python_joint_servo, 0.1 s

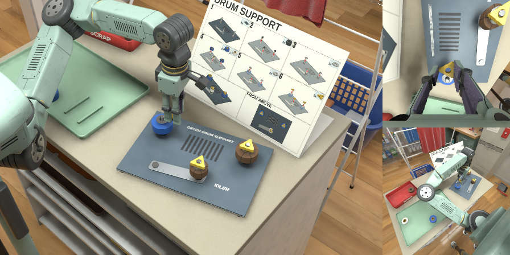R joints -31 111 67 112 61 102 -15, 566 -207 107, 0 0 -100, -96 -28 0, 32. Torso joints 579. Base. Camera -75 -801 980, 52 44 -73, 65 -76 0
arm.servo_j([-0.536, 1.941, 1.163, 1.952, 1.068, 1.779, -0.262])
arm.gripper.move(0.032)
torso.move(0.579)
base.move(0.000, 0.000, 0.000)

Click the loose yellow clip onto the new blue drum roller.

arm.servo_j([-0.624, 1.922, 1.122, 2.016, 1.048, 1.796, -0.248])
arm.gripper.move(0.000)
